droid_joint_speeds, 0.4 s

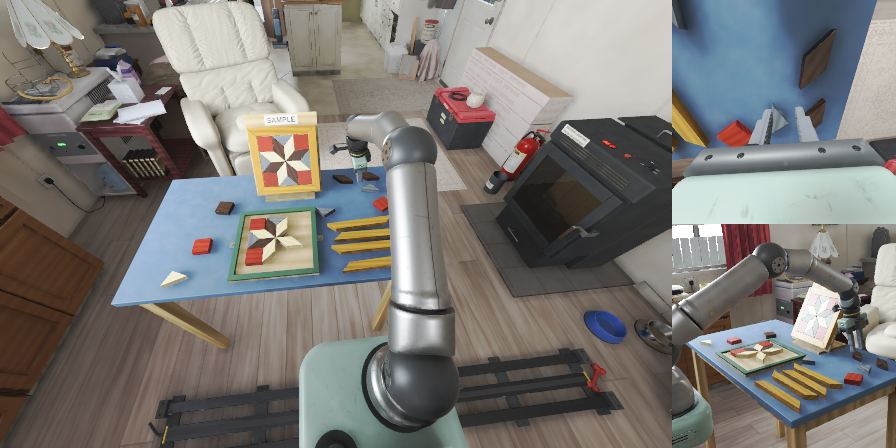R joints 7 54 15 64 -22 58 -80, 731 -22 78, 11 -12 -99, 99 4 11, 32. Torso joints 464. Base. Camera 8 143 689, 62 -6 -78, -10 -99 0

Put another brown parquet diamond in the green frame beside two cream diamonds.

[0.17, 0.26, 0.09, -0.49, 0.11, 0.08, -0.22, 0.54, 0.000, 0.000, 0.000, 0.000]
